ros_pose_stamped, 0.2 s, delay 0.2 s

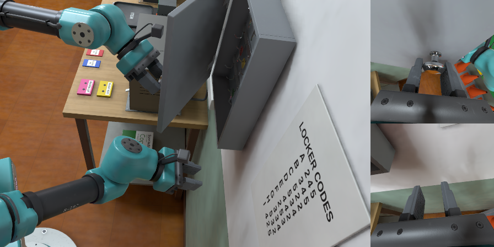R 651 -290 390, 84 -33 -43, -38 -93 -2, 33. L 630 -73 524, 51 -67 -55, -80 -60 0, 35. Camera 400 -579 1048, 35 53 -77, 90 -41 13
right_pose: {position: {x: 0.6506, y: -0.2902, z: 0.3897}, orientation: {x: 0.828, y: -0.166, z: 0.527, w: 0.095}}
right_gripper: {position: 0.0327}
left_pose: {position: {x: 0.6304, y: -0.0732, z: 0.5238}, orientation: {x: 0.788, y: -0.392, z: 0.426, w: 0.210}}
left_gripper: {position: 0.0346}

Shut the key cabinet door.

right_pose: {position: {x: 0.6395, y: -0.3158, z: 0.3575}, orientation: {x: 0.840, y: -0.179, z: 0.500, w: 0.110}}
left_pose: {position: {x: 0.6789, y: -0.1355, z: 0.5228}, orientation: {x: 0.828, y: -0.294, z: 0.450, w: 0.160}}
left_gripper: {position: 0.0002}
